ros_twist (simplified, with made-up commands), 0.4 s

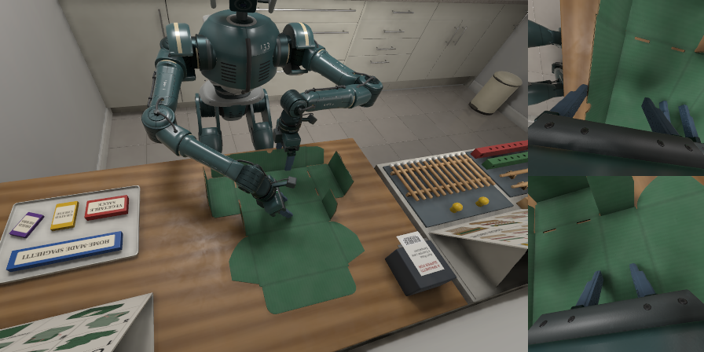R 569 36 18, 4 61 -79, 100 -5 1, 48. L 406 73 79, 4 1 -100, 100 -4 4, 97. Base. Camera 957 -220 712, -59 25 -77, 27 96 10

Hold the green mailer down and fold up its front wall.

right_twist: {linear: {x: 0.000, y: 0.000, z: 0.000}, angular: {x: 0.00, y: 0.00, z: 0.00}}
right_gripper: {position: 0.051}
left_twist: {linear: {x: 0.041, y: -0.001, z: 0.012}, angular: {x: 0.00, y: -0.02, z: 0.02}}
left_gripper: {position: 0.087}
cmd_vel: {linear: {x: 0.000, y: 0.000}, angular: {z: 0.000}}
